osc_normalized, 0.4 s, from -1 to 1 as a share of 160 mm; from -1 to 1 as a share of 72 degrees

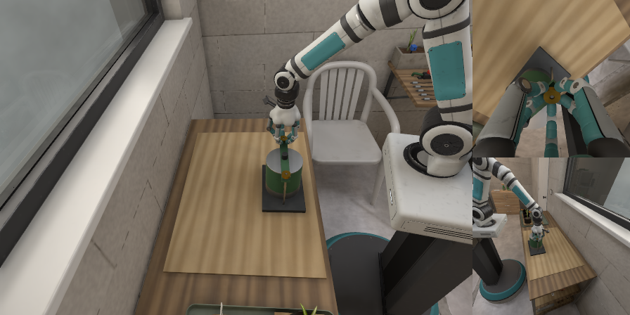R 500 -111 201, 0 0 -100, -100 1 0, 28, tips 0 -21 147, 21 -6 147, 13 19 147, -12 18 146, -19 -6 147. Base. Camera 411 694 903, 23 -67 -70, -96 -27 -6

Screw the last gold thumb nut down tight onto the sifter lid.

[0.000, -0.001, -0.002, -0.002, 0.002, 0.557, 0.48, 0.000, -0.046, 0.002, 0.037, -0.012, -0.002, 0.025, 0.036, 0.000, -0.023, 0.031, 0.006, -0.055, -0.024, 0.002, 0.000, 0.000, 0.000]
